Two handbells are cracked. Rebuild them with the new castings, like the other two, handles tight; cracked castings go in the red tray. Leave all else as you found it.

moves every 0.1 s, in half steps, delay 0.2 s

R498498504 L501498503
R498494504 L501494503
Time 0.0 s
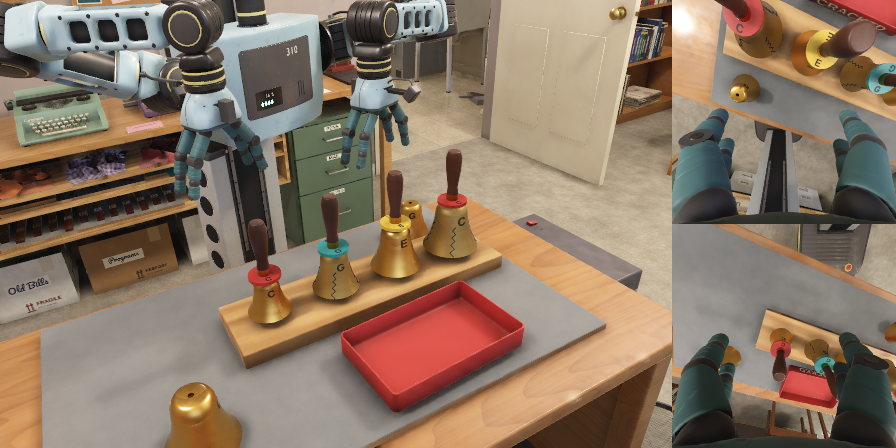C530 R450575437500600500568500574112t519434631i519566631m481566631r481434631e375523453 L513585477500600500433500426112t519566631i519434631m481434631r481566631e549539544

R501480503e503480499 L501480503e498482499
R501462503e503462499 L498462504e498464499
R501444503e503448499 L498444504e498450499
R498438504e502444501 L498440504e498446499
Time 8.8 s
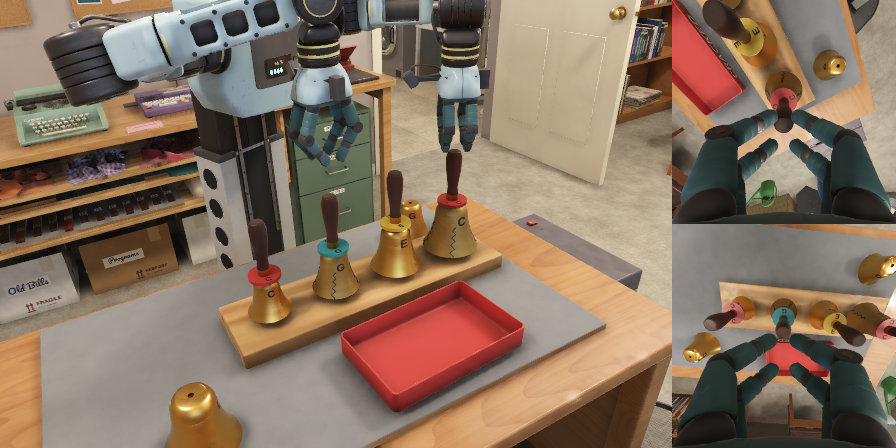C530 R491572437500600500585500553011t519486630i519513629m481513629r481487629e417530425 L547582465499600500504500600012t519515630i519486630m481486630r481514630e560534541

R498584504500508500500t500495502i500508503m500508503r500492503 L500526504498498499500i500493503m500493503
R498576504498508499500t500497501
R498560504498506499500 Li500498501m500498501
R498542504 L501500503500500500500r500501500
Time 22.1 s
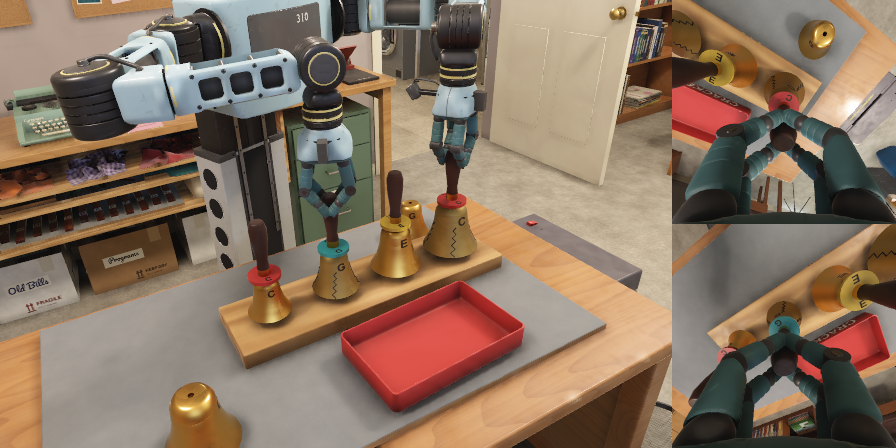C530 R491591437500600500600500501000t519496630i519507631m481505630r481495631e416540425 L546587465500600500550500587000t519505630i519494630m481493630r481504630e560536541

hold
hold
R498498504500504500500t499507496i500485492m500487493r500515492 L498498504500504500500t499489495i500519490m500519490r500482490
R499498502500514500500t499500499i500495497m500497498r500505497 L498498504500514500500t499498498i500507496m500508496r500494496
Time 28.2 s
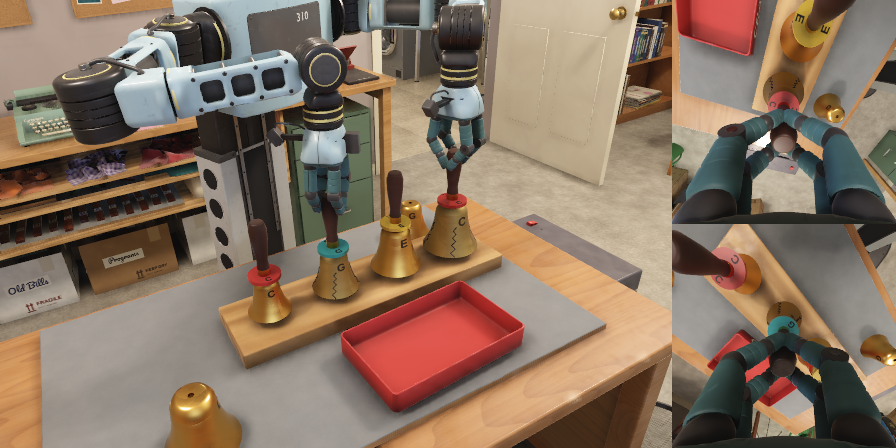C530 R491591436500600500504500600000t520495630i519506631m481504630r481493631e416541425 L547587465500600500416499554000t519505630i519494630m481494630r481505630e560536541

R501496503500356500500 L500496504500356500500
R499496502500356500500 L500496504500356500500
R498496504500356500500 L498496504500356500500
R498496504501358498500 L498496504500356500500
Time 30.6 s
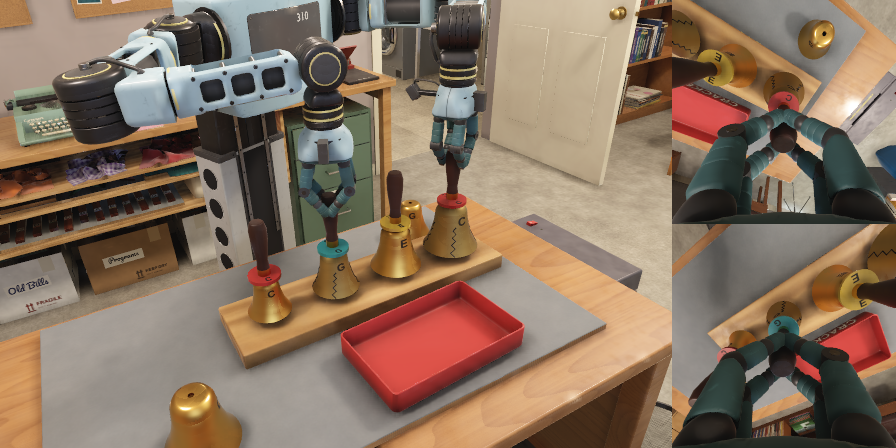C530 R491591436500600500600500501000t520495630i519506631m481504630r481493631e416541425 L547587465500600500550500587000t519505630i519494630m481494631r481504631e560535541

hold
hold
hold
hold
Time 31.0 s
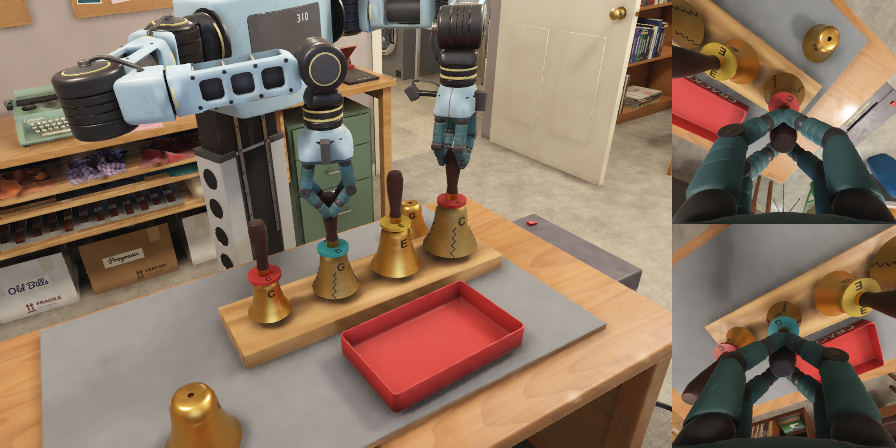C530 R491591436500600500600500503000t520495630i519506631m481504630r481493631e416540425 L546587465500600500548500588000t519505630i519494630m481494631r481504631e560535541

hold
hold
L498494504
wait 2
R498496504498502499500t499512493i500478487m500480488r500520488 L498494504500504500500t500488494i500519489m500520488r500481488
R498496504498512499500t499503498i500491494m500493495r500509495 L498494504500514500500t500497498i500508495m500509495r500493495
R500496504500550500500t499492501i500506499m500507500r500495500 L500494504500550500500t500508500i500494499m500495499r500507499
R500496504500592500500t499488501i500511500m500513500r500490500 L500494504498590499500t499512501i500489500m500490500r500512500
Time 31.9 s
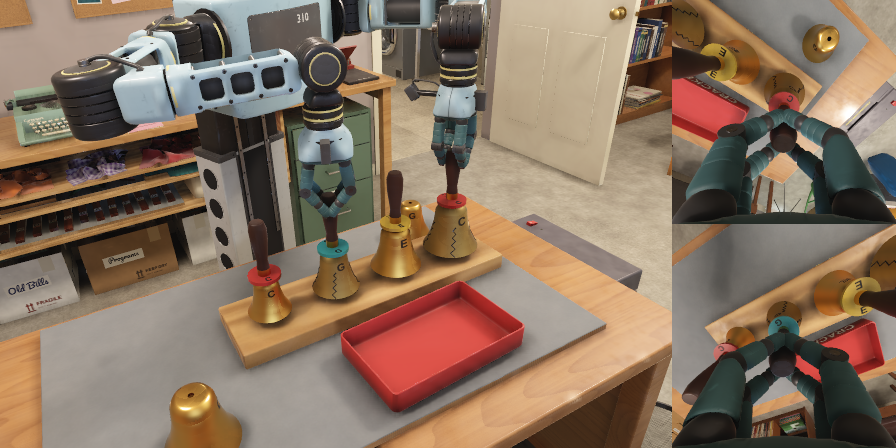C530 R491591436500600500600500501000t520495630i519506631m481504630r481493631e416540425 L546587465500600500550500587000t519505630i519494631m481494631r481505631e560535541

R500498504500622500500m500511501 L500496504498620499500i500490501m500489501
R498498504500634500500t499493501i500508501m500508501r500491501 L500498504500634500500t499507501i500491501m500490501r500509501
R499500502500638500500t499496500r500494500 L498500504500638500500i500496501m500496501r500504501
R499500502500640500500t500499500r500498500 L499500502500640500500t500501500i500499500r500501500
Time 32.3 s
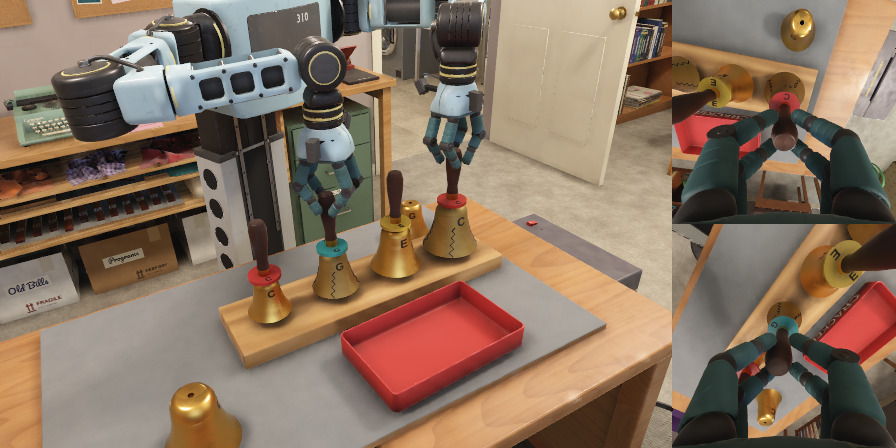C530 R491591437500600500577500436017t519483631i519516631m481515631r481484631e416541425 L546586466500600500594500534018t518517631i519483631m481483631r481517631e560535541

R501498503497640501500t500501500e507496499 L499500502500640500500t500499500m500501500
R501498503497640501500r500501500 L501500503500640500500
R501498503498640499500 L500498504498640499500
R498498504500640500500 L500498504498640499500
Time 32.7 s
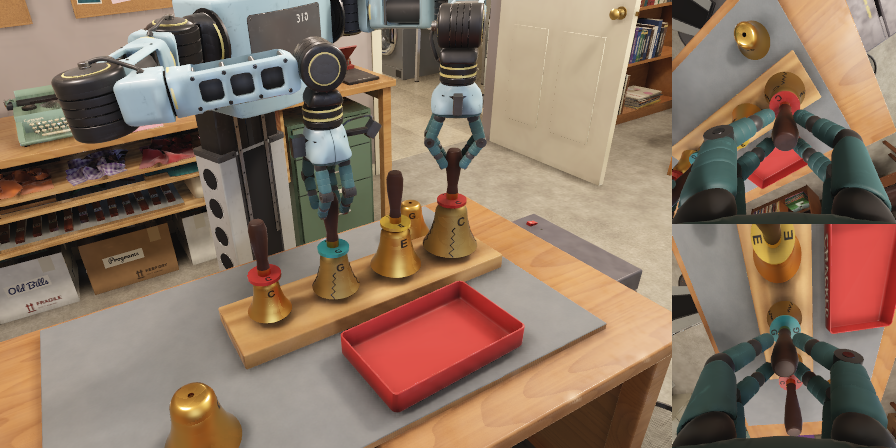C530 R491591436500600500506500400018t518483631i519517631m481516631r481482631e416540425 L546587465499600500590501456018t518517631i519483631m481483631r481517631e560535541

R498498504500640500500 L498498504498640499500
R499498502500640500500 L499498502500640500500
R501498503498640499500e503496499 L501498503500640500500
R501498503498640499500 L501498503500640500500
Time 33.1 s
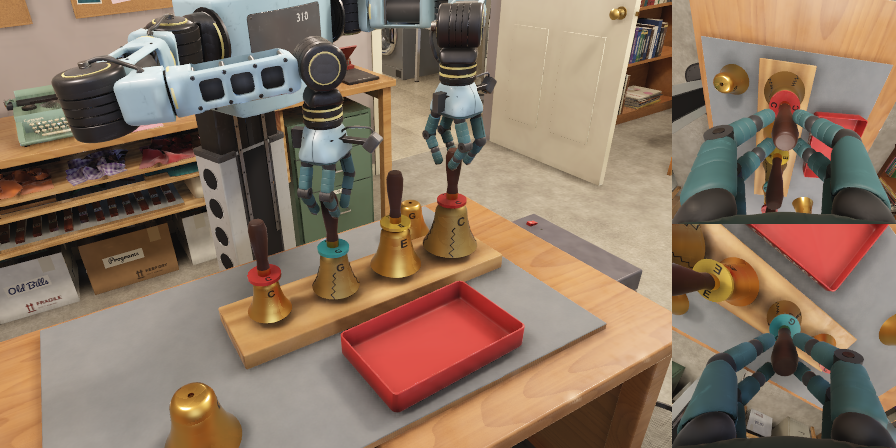C530 R491591436500600500432500427017t518483631i519517631m481516631r481483631e416541425 L546586465500600500529500404017t518516631i519483631m481483631r481517631e560535541

R500498504500640500500 L500498504498640499500
R498498504500638500500 L498498504498640499500
R498500504499638502500 L498500504500638500500
R499500502499640502500 L501500503500638500500
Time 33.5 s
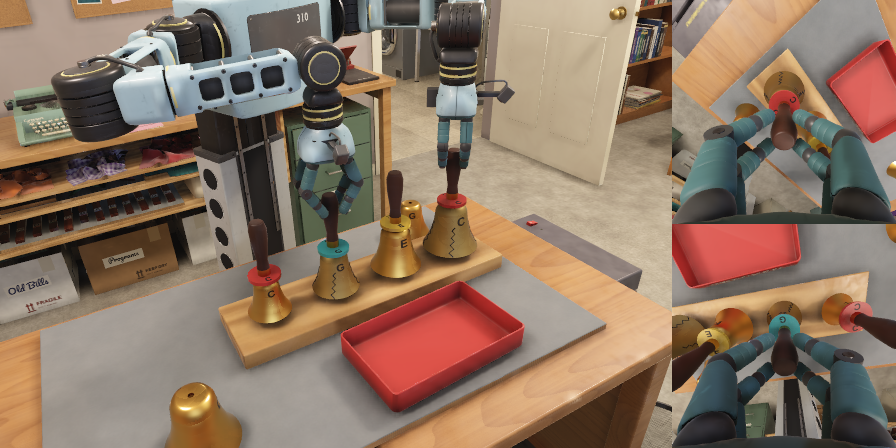C530 R491591437500600500401500489017t518483631i519517631m481516631r481483631e416541425 L546586465500600500460500408017t518516631i519483631m481483631r481517631e560536541

R501498503500640500500 L501500503500640500500
R501498503500640500500e503494499 L501498503500640500500
R501498503500640500500 L500498504500640500500
R499498502499640502500 L498498504499640502500
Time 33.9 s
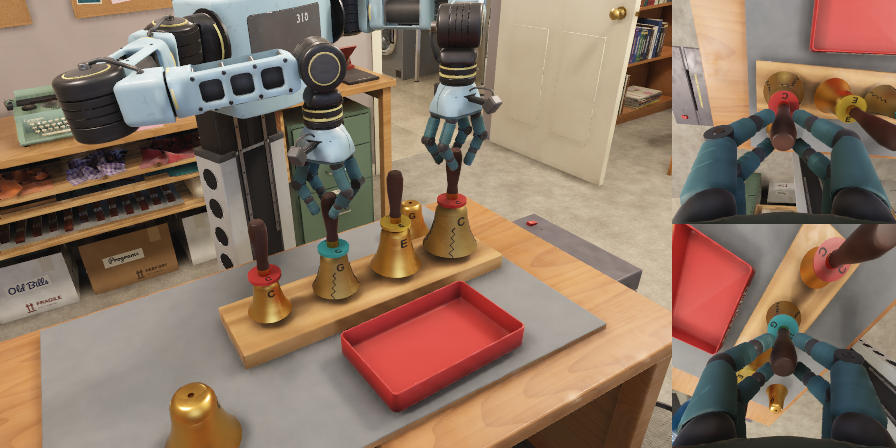C530 R491591437500600500430500571017t518483631i519517631m481516631r481483631e416541425 L546587465500600500403500476017t518516631i519483631m481483631r481517631e560536541

R499498502499640502500 L498498504499640502500
R500498504499640502500 L501500503500640500500
R500500504498640499500 L501500503500640500500
R500500504498640499500 L501500503500640500500
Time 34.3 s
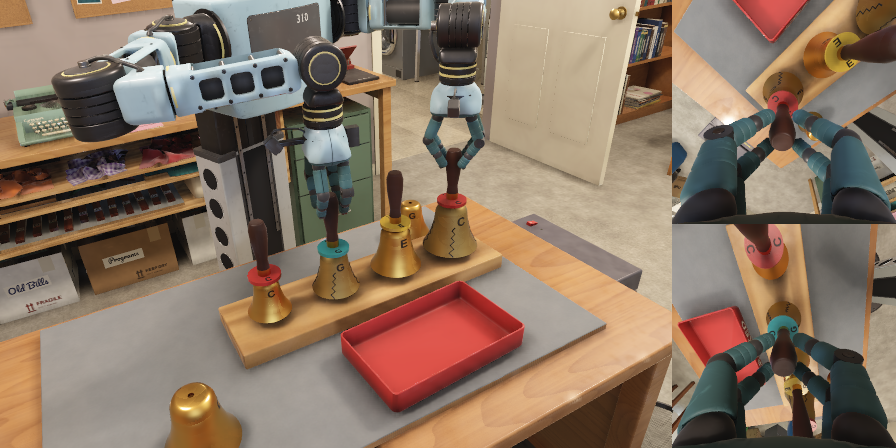C530 R491591436500600500494500600017t518483631i519517631m481516631r481483631e416541425 L546586465500600500411500545017t518516631i519483631m481483631r481517631e560536541

R499498502498640499500 L498498504500638500500
R499498502500632500500e504498500 L498498504500632500500
R499498502500594500500 L501498503500594500500
L501500503500552500500
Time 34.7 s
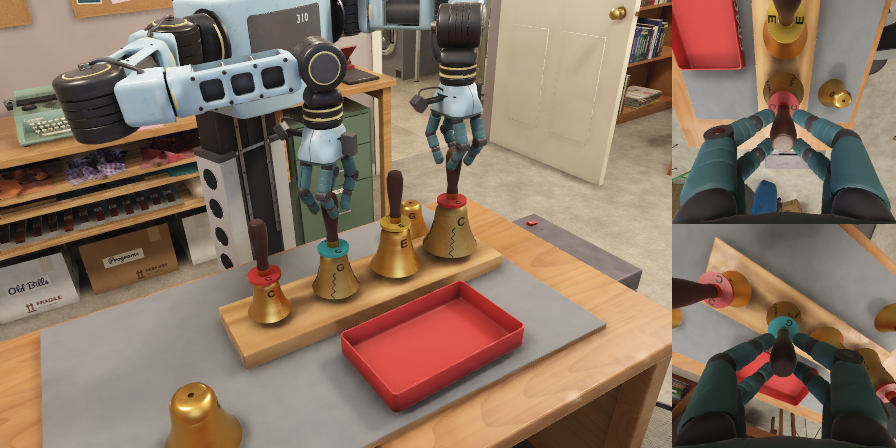C530 R491591436500600500567500574017t518483631i519517631m481516631r481483631e416541425 L546586465500600500470500595017t518516631i519483631m481483631r481517631e560536541

R501500503500520500500
hold
hold
R498498504
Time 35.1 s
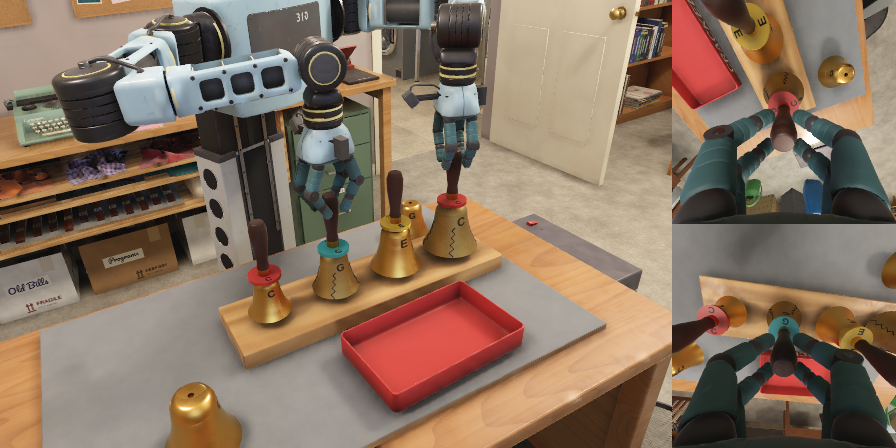C530 R491591436500600500582500557017t518483631i519517631m481516631r481483631e416541425 L546587465500600500492500600017t518516631i519483631m481483631r481517631e560536541

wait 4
L501500503
hold
hold
R501498503500498500500t500506500i500495500m500495500r500504500 Lt500495500i500504500m500505500r500496500
R501498503500496500500 L498500504500498500500
Rt500506500i500495500m500495500 L498500504500496500500t500495500i500504500m500505500
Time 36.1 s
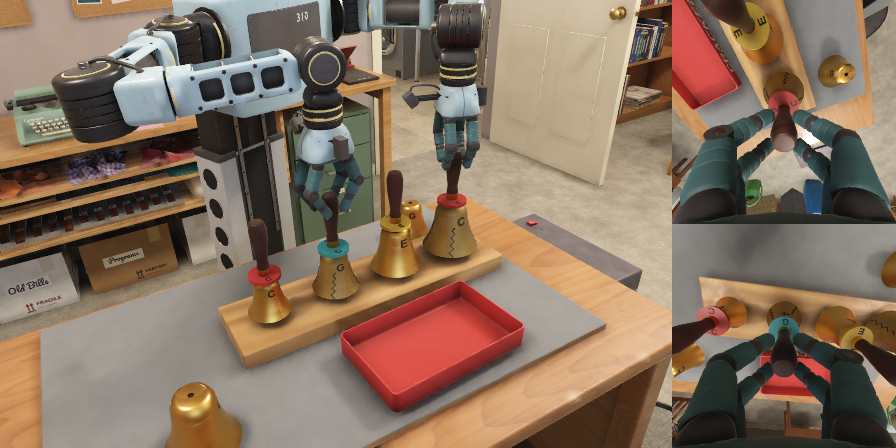C530 R491591436500600500582500557016t518484631i519516631m481516631r481483631e416541425 L546587465500600500492500600016t518516631i519484631m481484631r481516631e560536541

R501498503500496500500t500506500i500495500m500495500r500504501 Lt500495500i500504500m500505500r500496500
R498498504500496500500t500506500i500495500m500495500r500504501 L501498503499496502500t500495500i500504500m500505500r500496500
R498498504500488500500t500506500i500495500m500495500r500504500 L501498503499488502500t500495500i500504500m500505500r500496500
R498498504500452500500i500495500m500499500r500506500 L501498503500452500500t500495500i500504500m500506500r500496500
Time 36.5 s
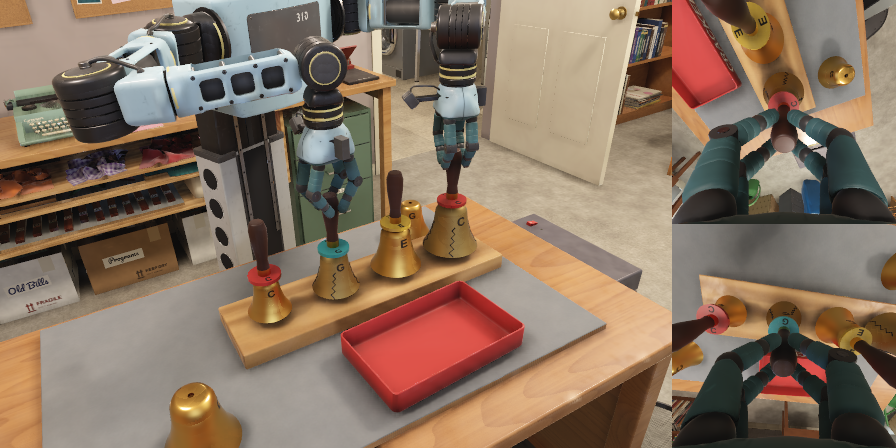C530 R491591436500600500581500559002t518492632i519510631m481510631r481488631e416541425 L546587465500600500490500599005t518509631i519488631m481489631r481512631e560536541

R501500503500410500500i500495499r500504499 L498498504500410500500i500504500r500496500
R501500503500380500500t500507497i500491496m500490496r500510496 L498498504500380500500i500505500m500502499r500496500
R501498503500366500500t500512493i500483490m500481490r500517490 L498500504500366500500i500505500r500495500
R499498502500362500500t500517490i500475485m500474486r500524486e503494499 L501500503500362500500t500494497i500506497m500510496r500494497
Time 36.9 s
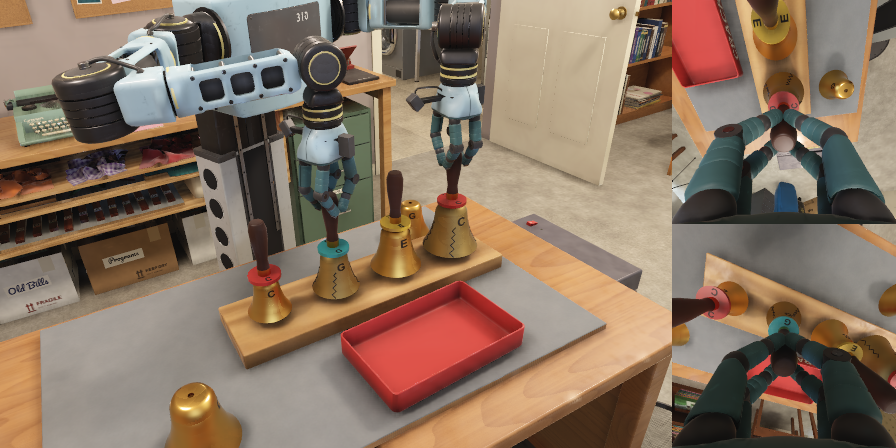C530 R491591437500600500550500586000t519495632i519508632m481508631r481491631e416541425 L546587465500600500451500587000t518507632i519492631m481491632r481509631e560536541

R499498502500360500500 L501500503500360500500t500488494i500514492m500519491r500486493
R498496504500360500500m500478487 L500498504500360500500t500483491i500522487m500527486r500479488
R500496504500360500500t499515492 L500498504500360500500t500483491i500523487m500526485r500478487
R500496504500360500500 L498498504501360498500i500522487
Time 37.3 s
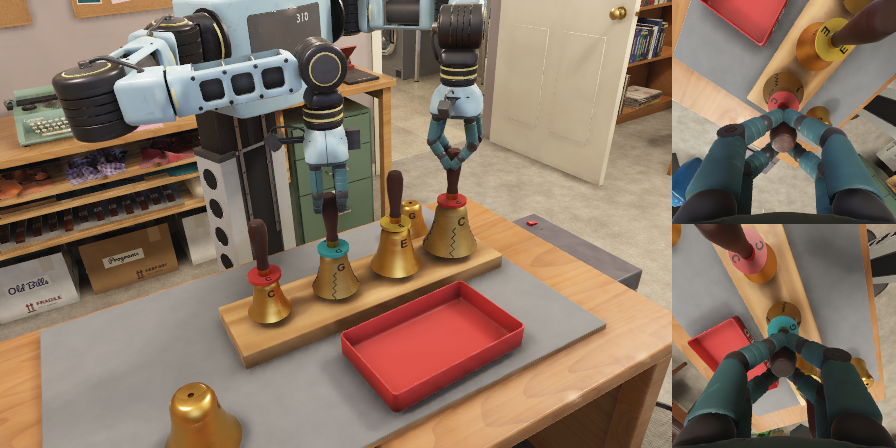C530 R491591436500600500463500593000t520497630i519507631m481504630r481494630e416541425 L546587465499600500401499515000t519505631i519494630m481495631r481506630e560536541

R500496504501360498500 L498498504501360498500
R501496503501360498500 L498496504500360500500
R499496502500360500500 L500496504500360500500
R499496502500360500500e503494499 L500498504500360500500
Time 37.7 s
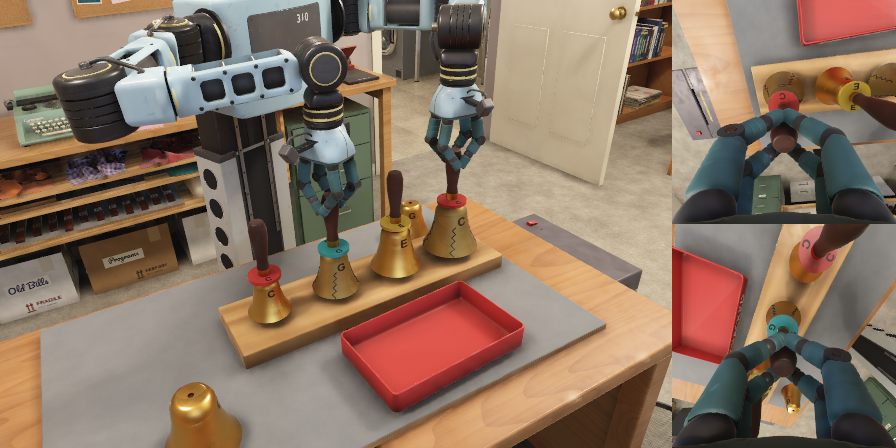C530 R491591437500600500412500547000t519497630i519507631m481504630r481494630e416541425 L546587465500600500415500447000t519505631i519494630m481495631r481506630e560536541

R500496504500360500500 L500498504500360500500
R500496504501360498500 L500498504500360500500
R500496504501360498500 L498498504500362500500
R498496504500360500500 L499498502500362500500
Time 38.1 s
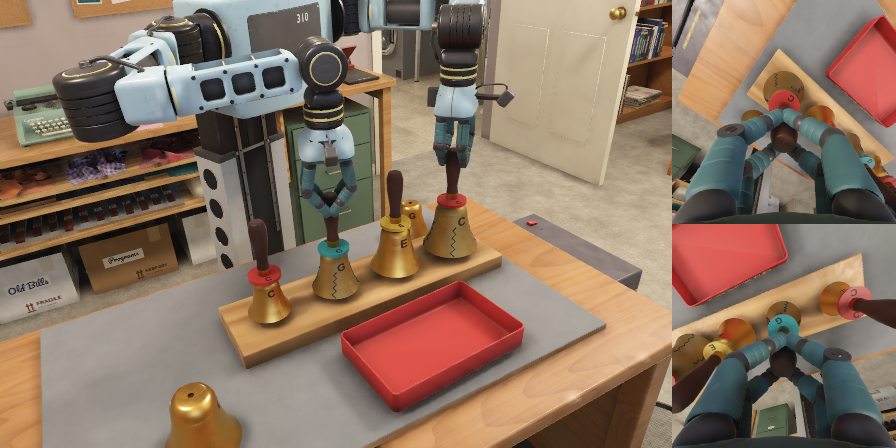C530 R491591436500600500405500468000t519497630i519507631m481504630r481494630e416541425 L546587465500600500480500402000t519505631i519494630m481495631r481506630e560536541

R498496504500360500500 L499498502500360500500
R498496504500360500500 L501498503500360500500
R501496503500362500500e503494499 L500498504500360500500
R499496502500362500500 L500498504500360500500
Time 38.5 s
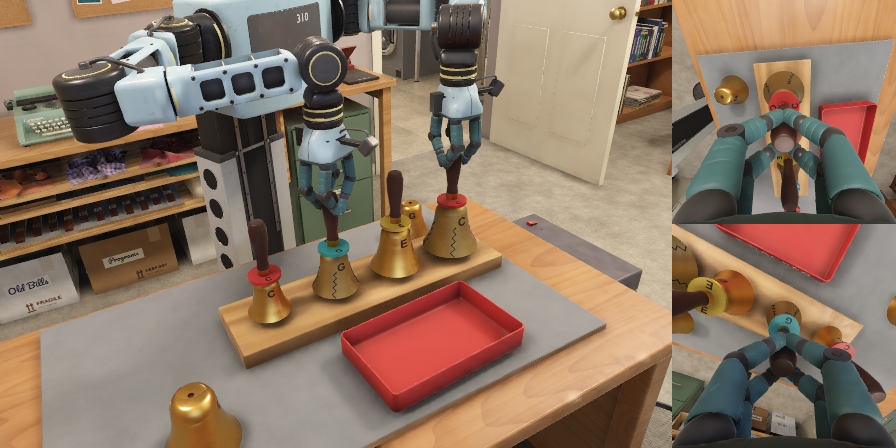C530 R491591437500600500467500405000t519497630i519507631m481504630r481494630e416541425 L546587465500600500565500424000t519505631i519494630m481495631r481506630e560536541

R501496503500360500500 L498498504500360500500
R498496504500360500500 L498498504500360500500
R498496504502360501500 L498498504500360500500
R498496504502360501500 L500498504500360500500
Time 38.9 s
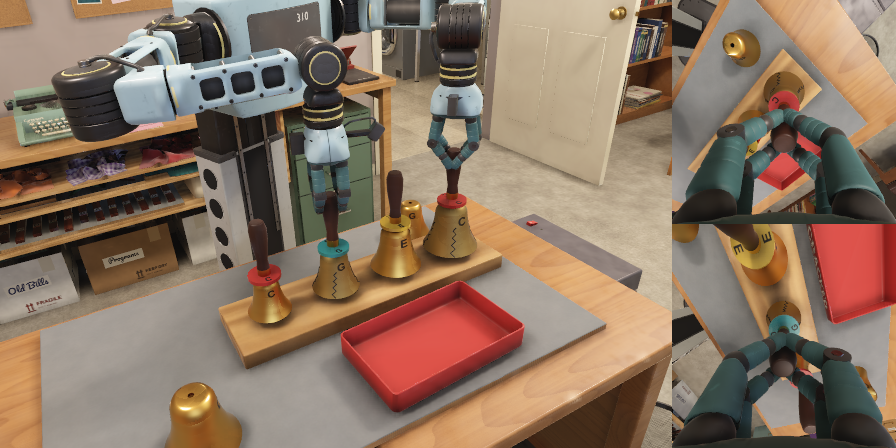C530 R491591436500600500546500411000t519497630i519507631m481504630r481494630e416540425 L546587465500600500600500494000t519505631i519494630m481495631r481506630e560536541

R501496503500360500500 L500498504500360500500
R501496503500360500500 L501498503499360502500
R500496504500368500500e503496499 L501498503499368502500
R498496504500404500500 L500498504500406500500
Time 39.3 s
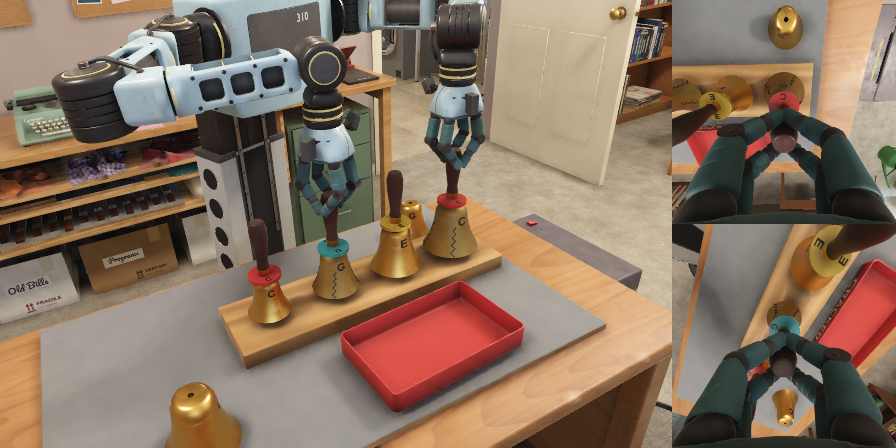C530 R491591436500600500593500462000t519497630i519507631m481504630r481494630e416541425 L546587465500600500579500561000t519505631i519494630m481495631r481506630e560536541

L498498504500448500500
L498498504
hold
hold
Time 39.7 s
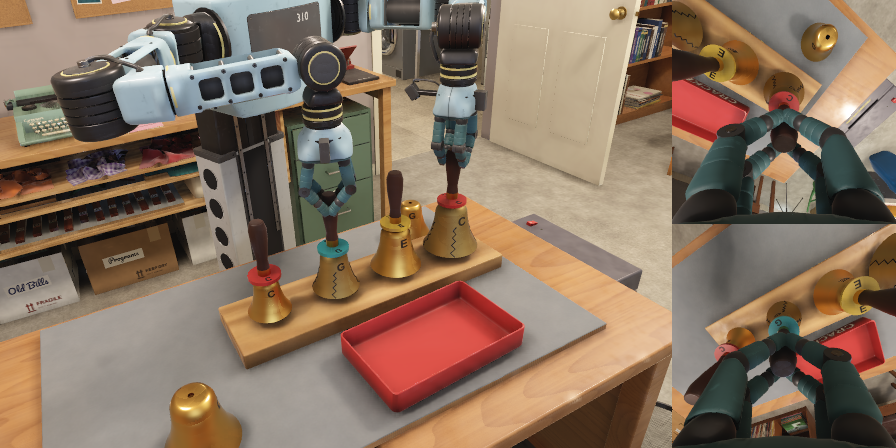C530 R491591436500600500600500503000t519497630i519507631m481504630r481494630e416540425 L546587465500600500548500588000t519505631i519494630m481495631r481506630e560536541

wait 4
R500494504
hold
hold
R501496503500502500500t499512493i500480488m500482489r500519490 L500498504500504500500t499486493i500519489m500521488r500482489
R499496502500512500500t499499498i500494495m500496496r500505496 L500498504500514500500t499496496i500508495m500509494r500493495
R498496504500552500500t499485500i500510499m500513500r500489500 L500498504500552500500t499508500i500494500m500494499r500506500
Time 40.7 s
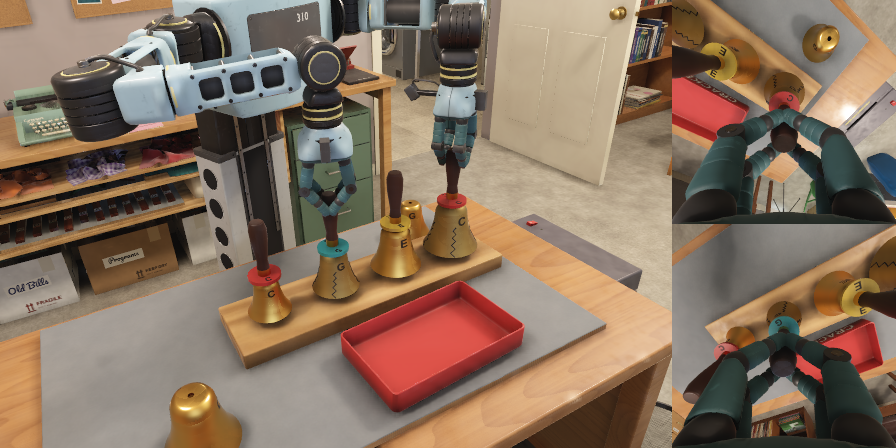C530 R491591437500600500600500503000t519497630i519507631m481504630r481494630e416540425 L546587465500600500548500588000t519505631i519494630m481495631r481506630e560536541

R498496504500594500500t499480501i500517501m500519501r500483501 L498498504500594500500t500512500i500490501m500488500r500511501
R500496504500626500500t499482501r500483501 L498496504500624500500t500512501i500490501m500488501
R500496504498638499500t499487500r500485501 L498496504500636500500t500510501i500491501m500489501r500509501
R500498504499642502500i500505500r500489500e505494498 L501498503500642500500t500503500i500496500m500496500r500504500
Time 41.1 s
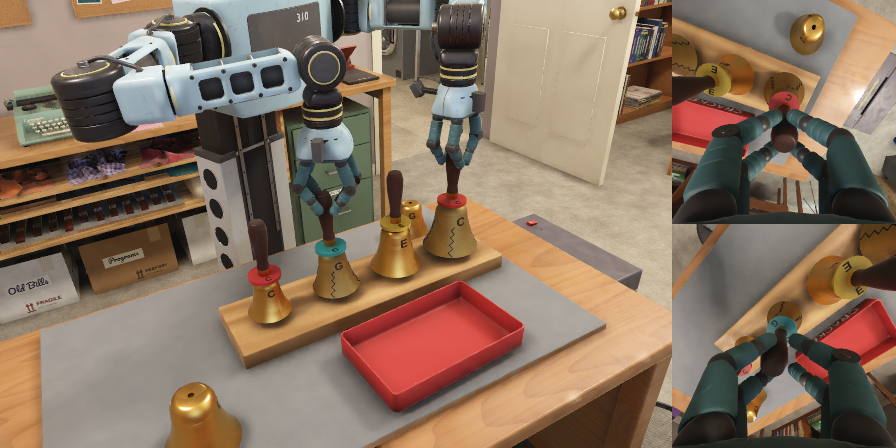C530 R491591436500600500592500461024t519479631i519519631m481519631r481481631e416541425 L546587465500600500581500559012t519515631i519487631m481487631r481514631e560536541

R499498502499644502500t500499500r500497500 L501500503500642500500i500499500m500499500r500501500
R499498502500644500500t500502500r500502500 L501500503499644502500t500498500
R499498502498644499500t500503500 L499498502499644502500
R500498504498644499500 L498498504498644499500
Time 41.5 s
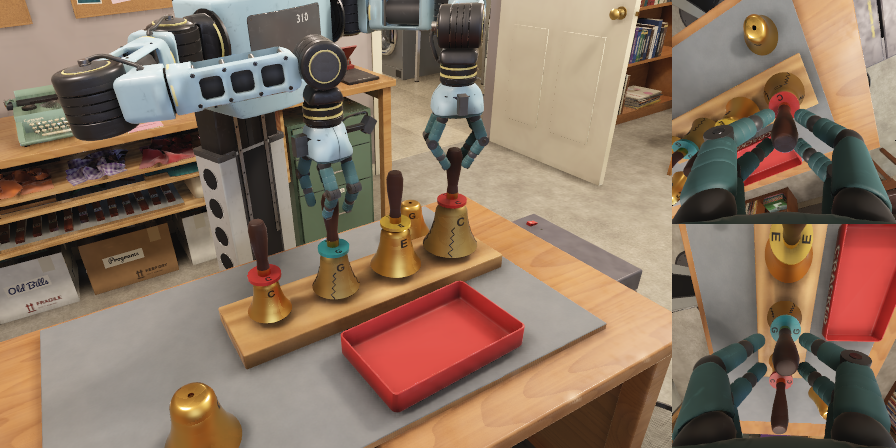C530 R491590436500600500523500403033t518475631i519524631m481523631r481474631e416540425 L547587465500600501596501471018t519517631i519483631m481483631r481517631e560537541

R500498504498644499500 L498498504498642499500
R501498503500644500500r500501500 L500500504498642499500
R499496502500638500500 L501500503500642500500
R499486502500600500500 L501500503500644500500
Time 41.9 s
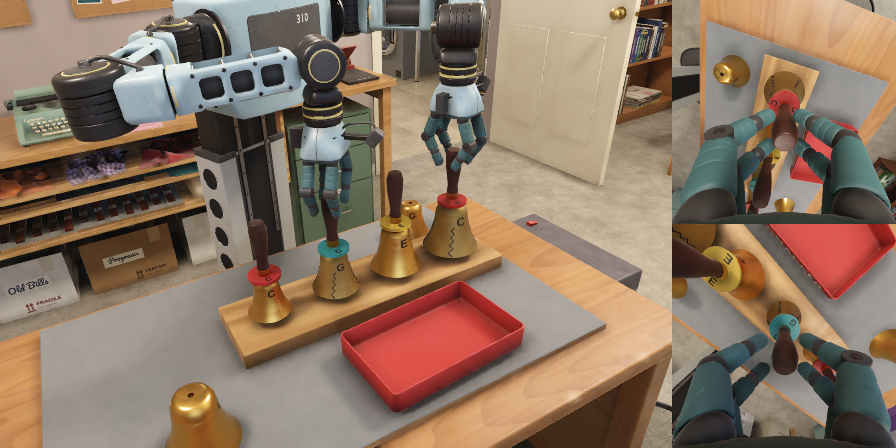C530 R491590437500600500443500418032t518476631i519524631m481523631r481476631e416541425 L546587465500600500543500410018t519517631i519483631m481483631r481517631e560537541

R498470504500558500500e503488499 L499498502500644500500
R500442504500530500500e508476498 L498498504500644500500
R500422509500520500500 L498498504500642500500
R497424530500518500500 L500498504500642500500
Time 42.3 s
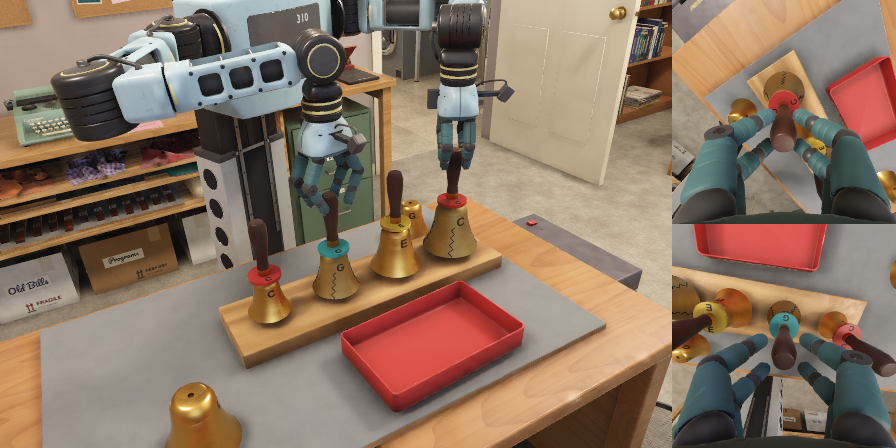C530 R491586437500600500418500442032t518476631i519524631m481523631r481476631e416539425 L546587465500600500472500404017t519517631i519483631m481483631r481517631e560536541

R494440554499518502500 L500500504499642502500
R492464562499516502500 L500498504499644502500
R493482555500512500500 L501498503497644501500
R496494537 L501498503498644499500
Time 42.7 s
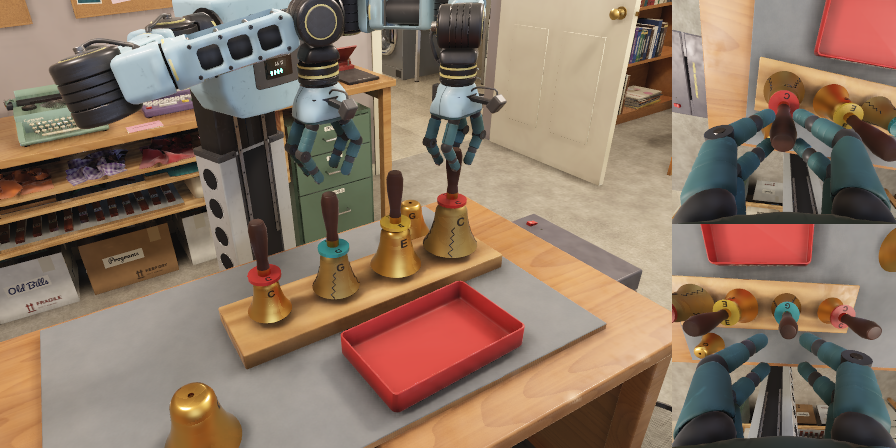C530 R490575443500600500413500451032t518476631i519524631m481523631r481476631e418535425 L546587465500600501411500455017t519517631i519483631m481483631r481517631e560536541

L499500502498642499500
L499500502500642500500
L501500503500642500500
L500498504500644500500
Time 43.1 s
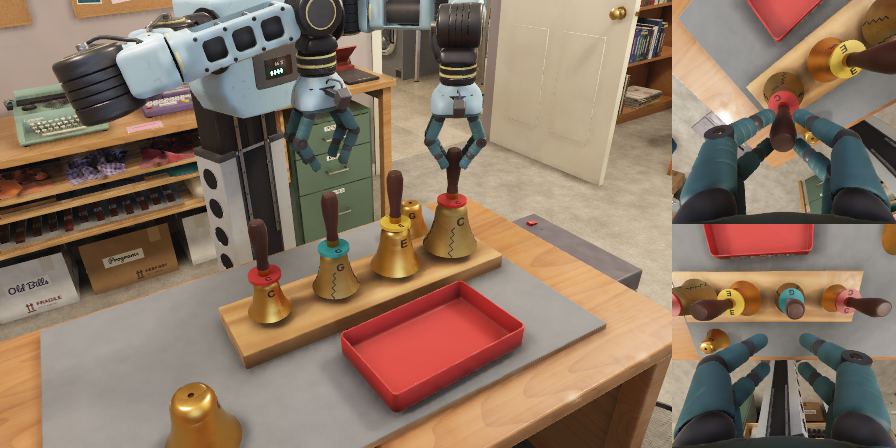C530 R490575447500600500411500454032t518476631i519524631m481523631r481476631e419535425 L546587465500600500407500536017t519517631i519483631m481483631r481517631e560536541

L500498504500644500500
L498498504500644500500
L499498502500636500500
L499500502500596500500
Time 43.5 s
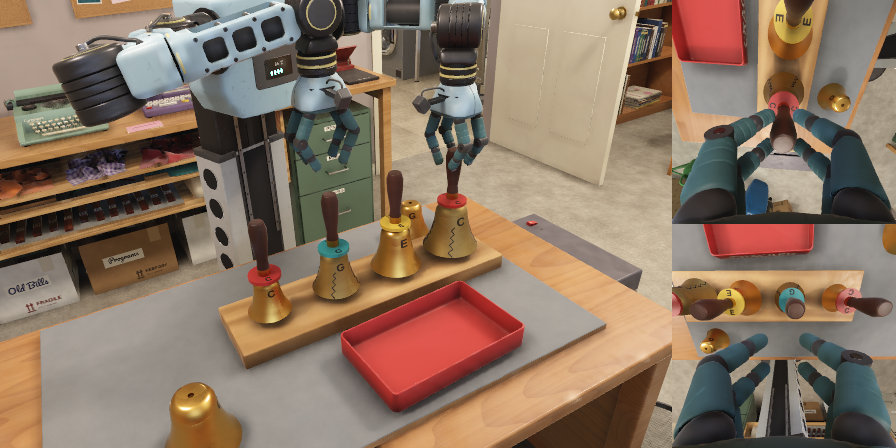C530 R490575447500600500411500454032t518476631i519524631m481523631r481476631e419535425 L546587465500600500464500593017t519517631i519483631m481483631r481517631e560536541

L501500503500552500500
hold
hold
hold
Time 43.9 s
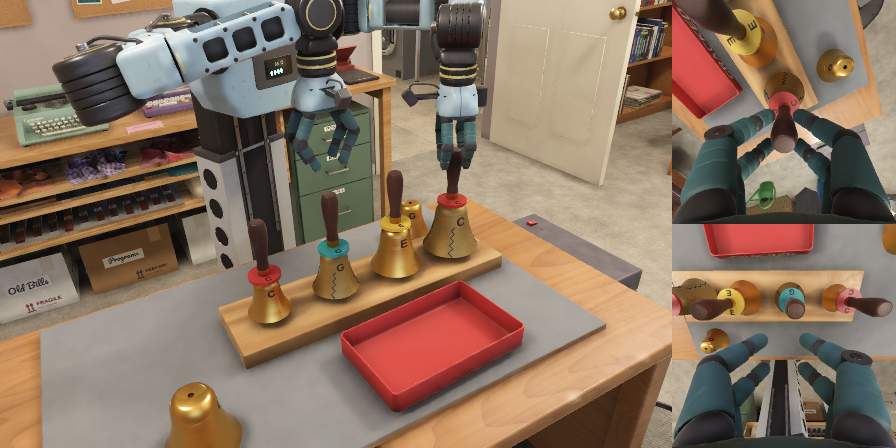C530 R490575447500600500411500454032t518476631i519524631m481523631r481476631e419535425 L546587465500600500506500600017t519517631i519483631m481483631r481517631e560536541

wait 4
R499500502
hold
hold
Rt500498501i500502501m500502501r500498501
Rt500488503i500512503m500513503r500488503
Rt500474503i500527503m500528503r500473503
Rt500466500i500537500m500537500r500463500
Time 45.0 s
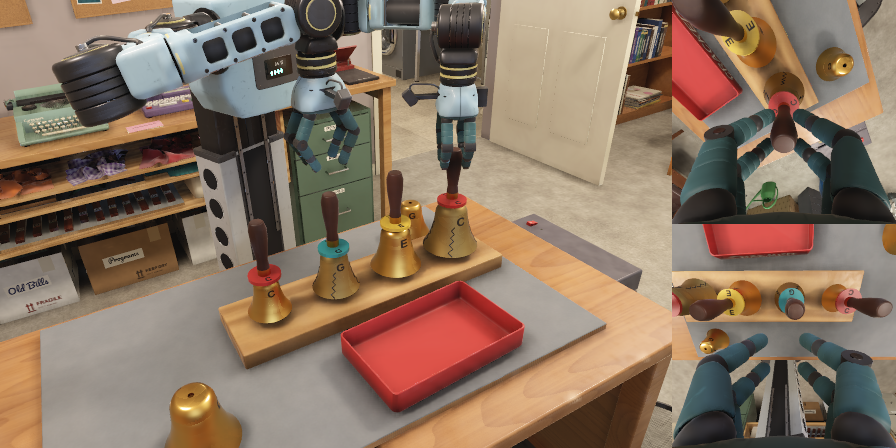C530 R490575447500600500411500454037t518473632i519526632m481526632r481474632e419535425 L546587465500600500506500600017t519517631i519483631m481483631r481517631e560536541

Rt500469497i500533497m500533497r500467497
Rt500481497r500479497
hold
Ri500504499m500504499r500496499
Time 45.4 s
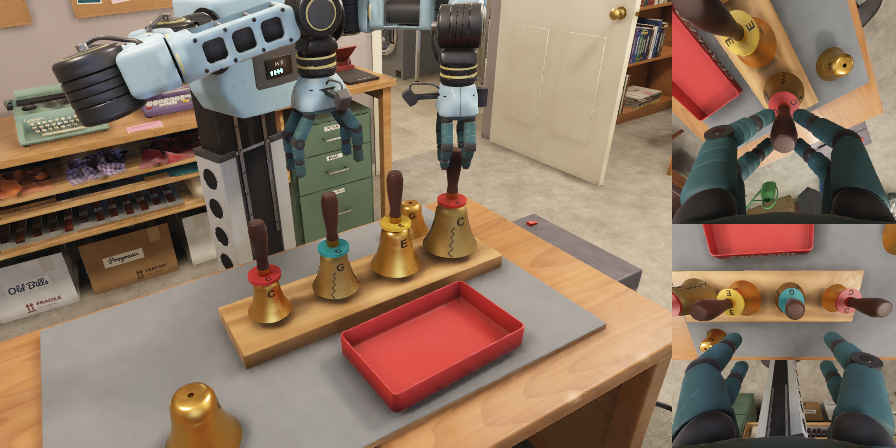C530 R490575447500600500411500454109t518437632i519562632m481562632r481438632e419535425 L546587465500600500506500600017t519517631i519483631m481483631r481517631e560536541

hold
Rt500512500i500488500m500488500r500511500 Lt500495500i500505500m500505500r500495500
Rm500488500 L498498504500498500500
Rt500511500i500488500m500489500r500511500 Lt500495500m500505500r500495500
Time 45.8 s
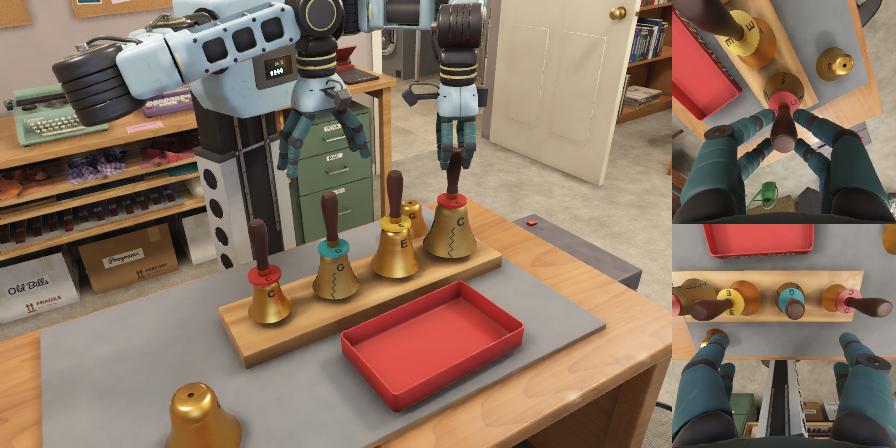C530 R490575447500600500411500454112t518436632i519564631m481564631r481436631e419535425 L546587465500600500506500600016t519516631i519484631m481483631r481517631e560536541

Rt500510499i500489499m500490499r500510499 L499498502500496500500t500495500i500505500m500505500r500495500
Rt500511498i500489498m500489499r500510499 L499498502500496500500t500495500i500505500m500505500r500495500
Rt500511494i500488493m500489496r500511497 L501498503500496500500t500495500i500505500m500505500r500495500
Rt500514487i500486487m500488489r500512490 L500498504500472500500t500495500i500505500m500505500r500497500
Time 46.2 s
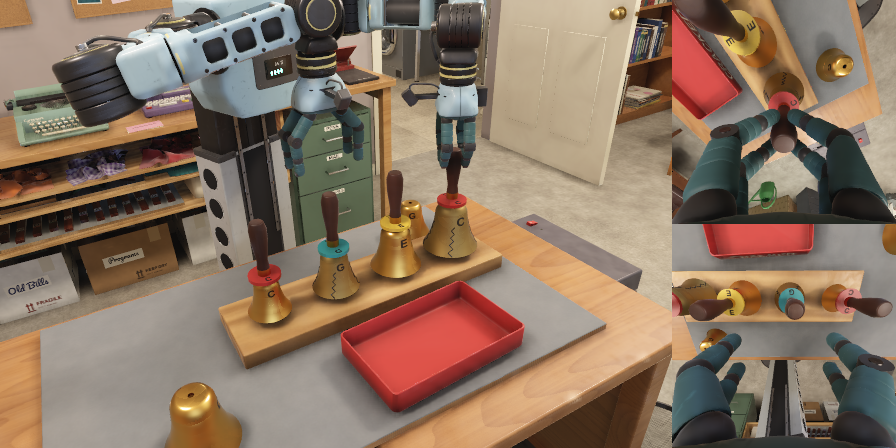C530 R490575447500600500411500454076t518454630i519547630m481548631r481451631e419535425 L546587465500600500503500600002t519509631i519490631m481490631r481510631e560536541

Rt500516483i500484483m500483482r500515484 L500500504500430500500i500505500m500500499r500501500
Rt500510494i500492497m500489495r500512494 L498500504500390500500t500487493i500519490m500520490r500480490
Rt500509498i500483495m500481495r500520494 L499500502500368500500t500475484i500535475m500536475r500464475
Rt500502497i500497495m500496494r500505494 L499498502500360500500t499468475i500543459m500545460r500456460
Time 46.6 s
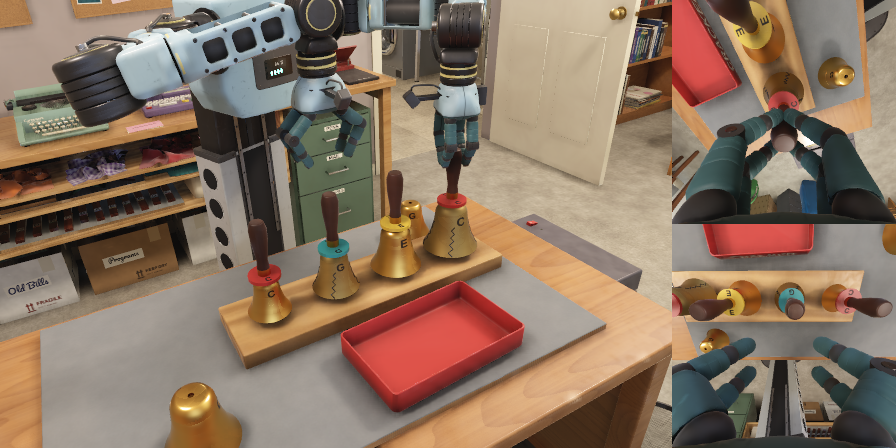C530 R490575447500600500411500454046t519470617i519532619m481532619r481467620e419535425 L546587465500600501463499593000t519505631i519494631m481494630r481506630e560536541

Ri500499494m500500494r500500494 L499496502498358499500i500542460
Ri500503495m500503494r500497494 L498496504498358499500t499470477m500541462r500459462
Rt500505497i500493496m500495497r500505497 L500496504500356500500
Rt500513493i500481489m500482491r500519491 L500496504500356500500
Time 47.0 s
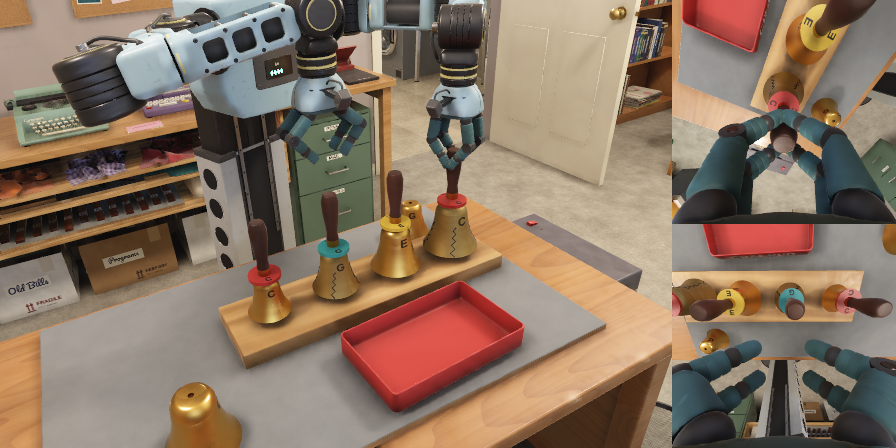C530 R490575447500600500411500454040t519472614i519528614m481529614r481471615e419535425 L546587465500600500411500545000t519504630i519495631m481496630r481505630e560536541

Rt500499500i500501500m500501500r500500499 L500496504500356500500
Rm500505501r500495500 L498496504500358500500
L498496504500358500500
L498496504500356500500
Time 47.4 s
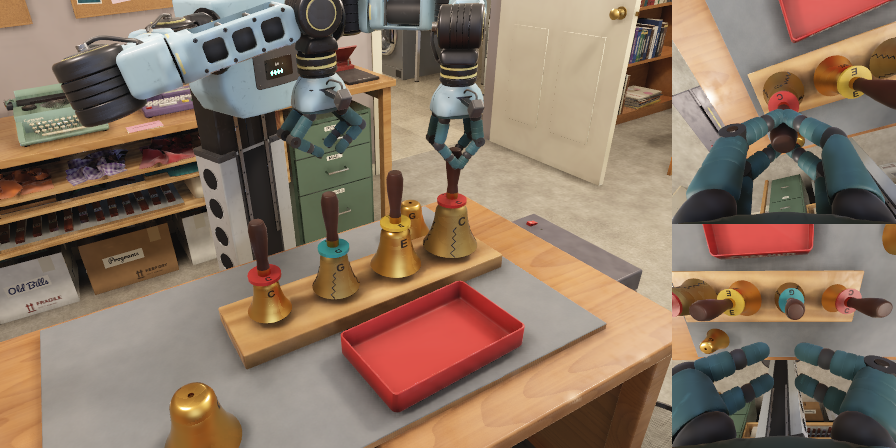C530 R490575447500600500411500454031t519475612i519522611m481523612r481477612e418535425 L546587465500600500406500465000t519504630i519495631m481495630r481505630e560537541

Rt500499500 L498496504500356500500
Rm500501500 L499496502500356500500
L501496503500356500500
L500496504500358500500
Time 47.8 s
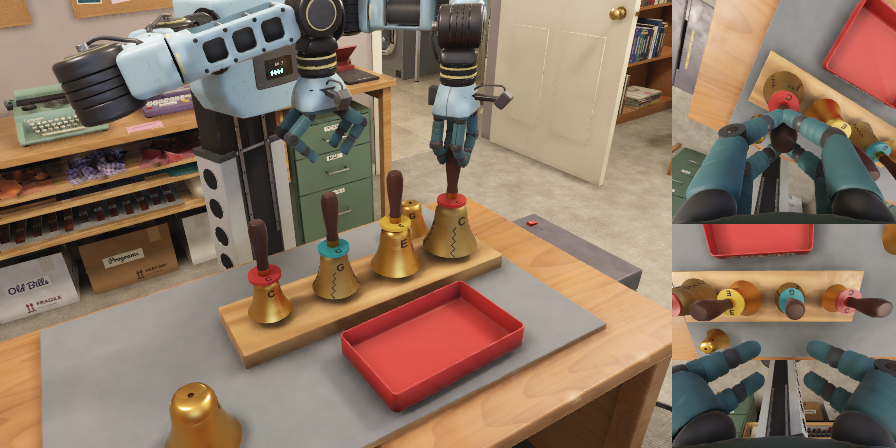C530 R490575447500600500411500454040t519472613i519528613m481528613r481472613e418535425 L546587465500600500463500407000t519504630i519495631m481495630r481505630e560537541

L498496504500358500500
L498496504500358500500
L498496504500356500500e497492496
L498496504500356500500
